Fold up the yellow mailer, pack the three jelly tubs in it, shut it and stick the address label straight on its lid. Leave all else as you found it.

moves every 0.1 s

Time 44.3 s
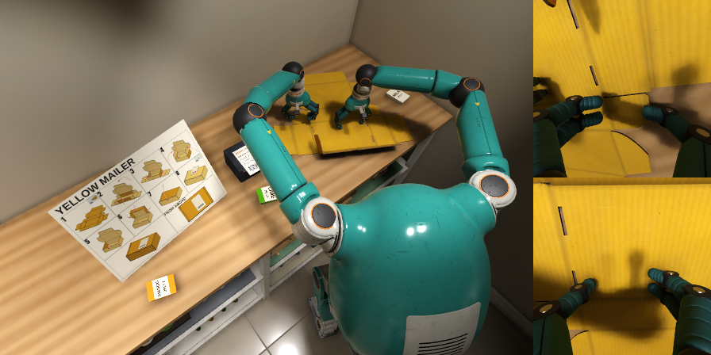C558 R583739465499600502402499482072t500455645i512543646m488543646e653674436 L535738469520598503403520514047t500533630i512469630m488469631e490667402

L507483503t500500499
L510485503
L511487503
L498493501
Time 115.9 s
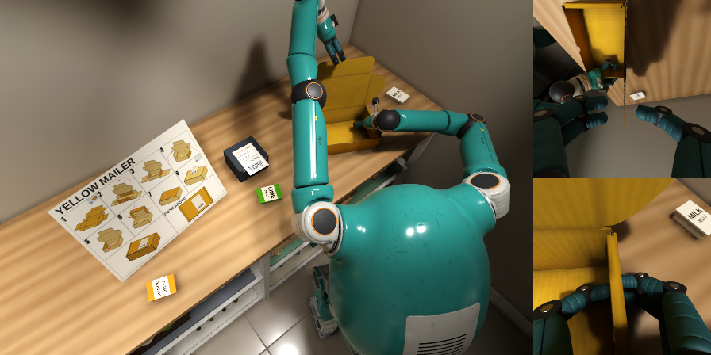C558 R601739465505576565598485510004t500479628i512500629m488500629e672708431 L559671474550586497487512598034t500526629i512475630m488475630e529652408

R502523500t500508497i500493497m500493497
Rm500494497
Rt500507498i500494497m500494497
Rt500506498i500494497m500495497
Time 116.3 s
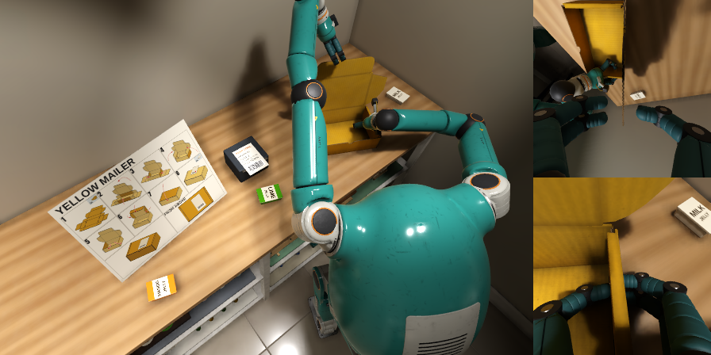C558 R601740465506577563598484510005t500479628i512501630m488500630e672709431 L559671474550586497487512598034t500526629i512475630m488475630e529652408

hold
hold
Ri500494498m500495498
Rt500505499
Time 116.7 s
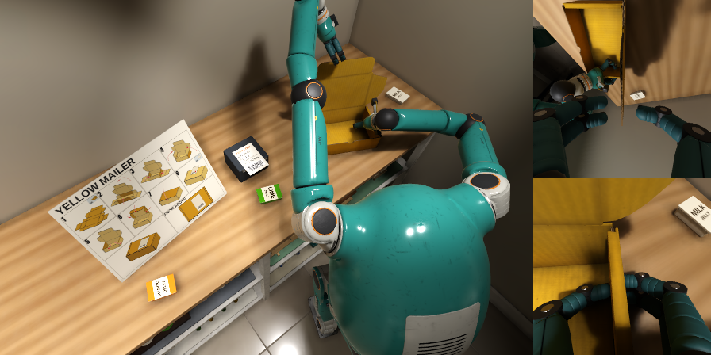C558 R601740465506578562598484511005t500479628i512501630m488501630e671709431 L559671474550586497487512598034t500526629i512475630m488475630e529652408

hold
Ri500494497
hold
hold
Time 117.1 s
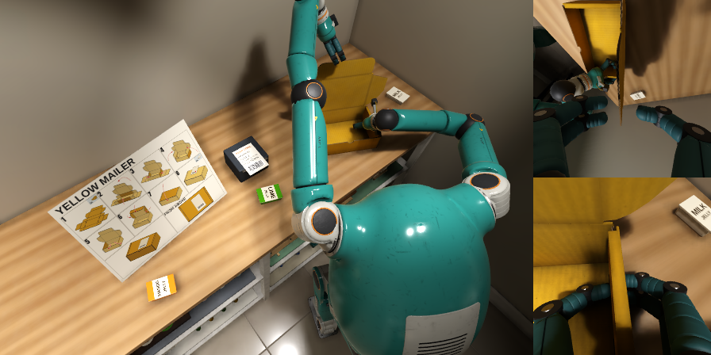C558 R601741465506578562598484511005t500479629i512501631m488501631e671709431 L559671474550586497487512598034t500526629i512475630m488475630e529652408

hold
R502517502 L498500500502502501500
L497500494505505502500
R502516502 L495499490506505503500
